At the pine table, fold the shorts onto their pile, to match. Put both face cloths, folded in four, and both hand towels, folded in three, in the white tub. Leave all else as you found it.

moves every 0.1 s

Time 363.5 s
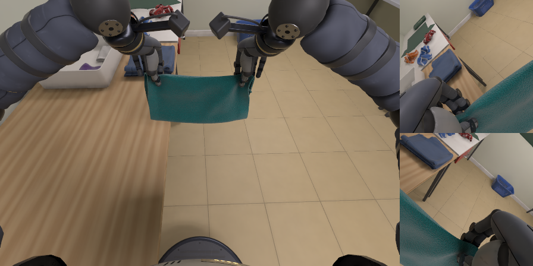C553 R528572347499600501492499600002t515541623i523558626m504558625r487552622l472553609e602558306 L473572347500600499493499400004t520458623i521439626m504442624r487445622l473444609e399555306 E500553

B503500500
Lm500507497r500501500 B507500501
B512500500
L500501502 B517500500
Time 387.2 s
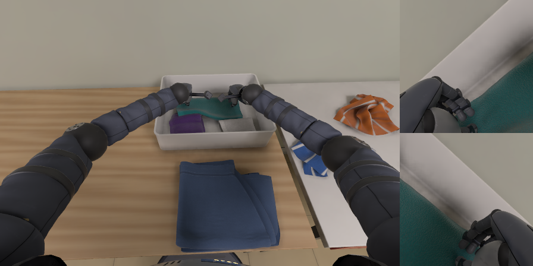C553 R539644403499598521487479597013t515534624i521561625m504562625r487562622l473564609e587592303 L487643404499598522496522402012t515465624i521440625m504438625r487438622l472436609e433589310 E500553

Lt500503500
hold
R500501500 L500500500
R500502501
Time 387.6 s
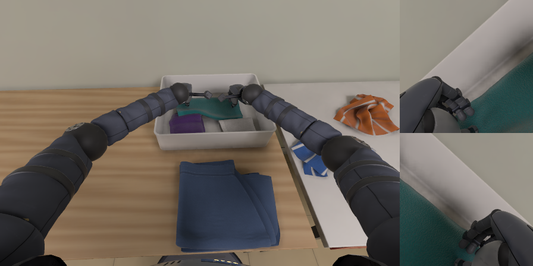C553 R539644403499598521487479597015t515532625i521561625m504562625r487562622l473564609e587592303 L487643404499598522496522402015t515468624i521439626m504438625r487438622l472436609e433589310 E500553

R500503501
R500502500 L500501500
R500502500
R500502500 L500500500
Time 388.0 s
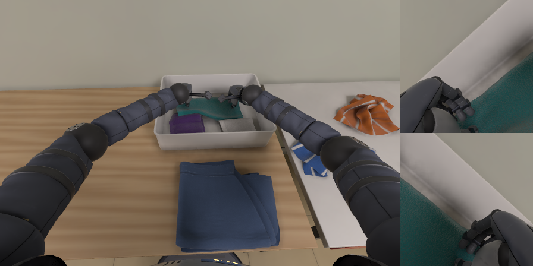C553 R539645404499598521487479597015t515532625i521561625m504562625r487562622l473564609e587593303 L487643404499598522496522402015t515468624i521439626m504438625r487438622l472436609e433589310 E500553

R499502500
R500502500 L500500500
R500502501 L500501500
R500503502 L500501502
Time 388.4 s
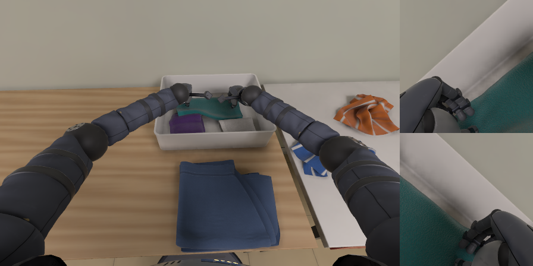C553 R539646404499598521487479597015t515532625i521561625m504562625r487562622l473564609e586593303 L487644404499598522496522402015t515468624i521439626m504438625r487438622l472436609e433589310 E500553

R500503504 L500500505
R500502505 L500499507
R500502506 L500500507
R500502506 L499501507
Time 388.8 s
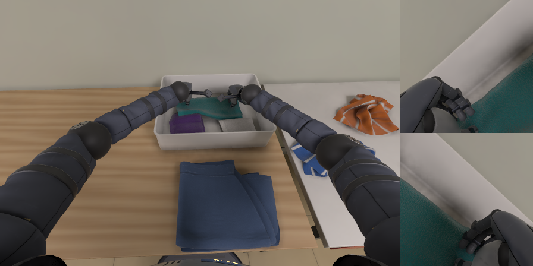C553 R539646406498598521487479597015t515532625i521561625m504562625r487562622l473564609e584593304 L487643407499598522496522402015t515468624i521439626m504438625r487438622l472436609e436588311 E500553

R500501505t500500499 L499500507
R500502505 L500500507
R499502506 L500501507
R500501506 L500501507
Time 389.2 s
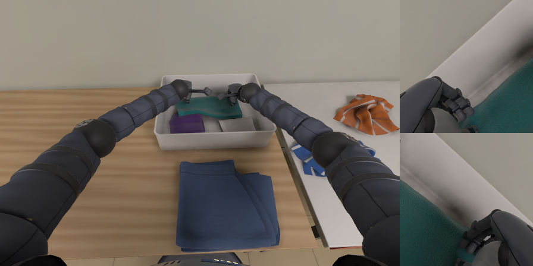C553 R538647409499598521487479597015t515532624i521561625m504562625r487562622l473564609e582592305 L487644410499598522496522402015t515468624i521439626m504438625r487438622l472436609e439587312 E500553

R500501506t501502500m500499500r500495500l500495500 L499500507
R500501506t501506499i500498499m500498499 L500500507
R500501505t501509498i500496499m500497499 L500500507
R500501504 L500500505
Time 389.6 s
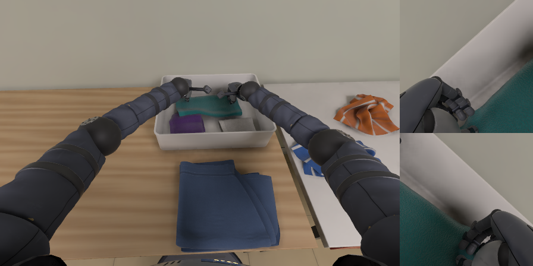C553 R539647411499598521487479597006t516538622i521559624m504560625r487557622l473559609e580591306 L487644413499598522497522402015t515468624i521439626m504438625r487438622l472436609e442586312 E500553

Rt500504499r500499500 L500500502
Rt500501500r500498500l500499500
Rt500498501i500501500
Rt500496502i500501501l500498500
R500501500t500495502i500502501m500500501 L500500498
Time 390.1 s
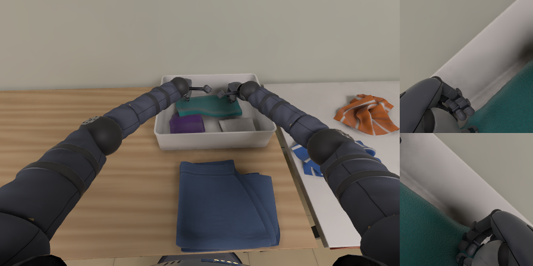C553 R539647411499598521487479597005t516539623i521559624m504559624r487555622l472558609e579591307 L487644413499598522496522402015t515468624i521439626m504438625r487438622l472436609e443586312 E500553

Rr500499500 L499498494
Rl500499500 L499497490
Rm500499500r500498500 L499497487
L499499485
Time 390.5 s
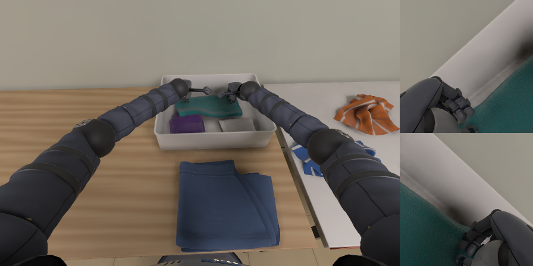C553 R539647411499598521487479597006t516538623i521560625m504558625r487554622l472556609e579591307 L487643409499598522496522402015t515468624i521439626m504438625r487438622l472436609e437588311 E500553

L500502485500499500500
L501507488
L500510493
L500512498
